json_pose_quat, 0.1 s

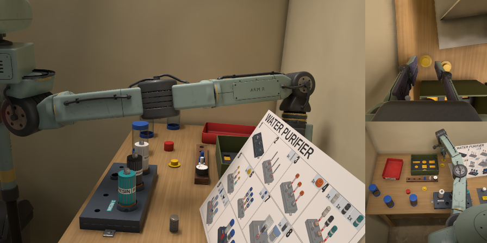R 888 -206 69, -8 -24 -97, -97 25 1, 41. Base. Camera 437 -935 459, 20 94 -29, 98 -20 4
{"arm": {"position": [0.888, -0.206, 0.069], "rotation": [0.106, 0.607, -0.784, 0.073], "gripper": 0.041}, "base": [0.000, 0.000, 0.000]}

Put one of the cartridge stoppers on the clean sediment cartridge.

{"arm": {"position": [0.891, -0.207, 0.058], "rotation": [0.105, 0.606, -0.785, 0.079]}}
